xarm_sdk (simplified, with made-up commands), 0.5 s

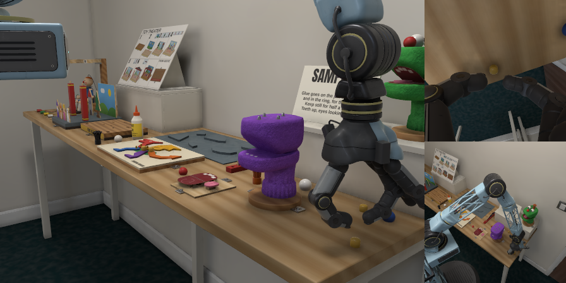R 608 -263 38, 5 0 -100, 99 -13 5, 22, tips 0 -24 158, 30 124 157, 0 21 160, -30 125 157. Camera 186 -746 313, 32 92 -22, 94 -33 -1
arm.set_servo_cartesian([608.2, -262.6, 37.7, 177.1, -0.2, 82.8])
arm.set_gripper_position(120)
arm.move_thumb(0.0, -23.7, 158.2)
arm.move_index(30.3, 124.4, 157.0)
arm.move_middle(0.0, 21.1, 160.2)
arm.move_ring(-30.3, 124.7, 157.0)

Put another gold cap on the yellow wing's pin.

arm.set_servo_cartesian([607.8, -263.9, 21.0, 177.1, -0.2, 82.8])
arm.set_gripper_position(118)
arm.move_thumb(0.0, -23.4, 158.3)
arm.move_index(30.3, 124.4, 157.7)
arm.move_middle(0.0, 20.8, 160.1)
arm.move_ring(-30.3, 124.1, 157.4)
